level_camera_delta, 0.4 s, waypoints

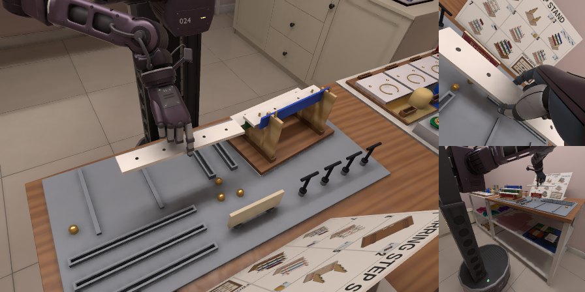R -53 432 434, -1 100 0, 51 1 -86, 16, tips 18 32 105, 17 84 105, 5 37 62, -8 34 55, -18 33 50. Base. Camera 1399, 5 72 69, 100 -8 0

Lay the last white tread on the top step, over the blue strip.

R623459572500496500485t501508498i500492502m500500500r500500500l500500500 B500500500
